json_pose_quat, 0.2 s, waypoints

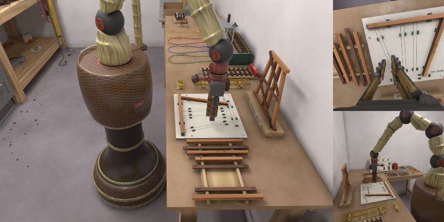R 578 106 76, 0 2 -100, -69 73 1, 17. Camera 1008 -526 690, -58 52 -63, 67 74 -1
{"arm": {"position": [0.578, 0.106, 0.076], "rotation": [0.002, -0.370, 0.929, 0.007], "gripper": 0.017}}

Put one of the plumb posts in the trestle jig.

{"arm": {"position": [0.618, 0.074, 0.073], "rotation": [0.003, -0.390, 0.921, 0.003]}}
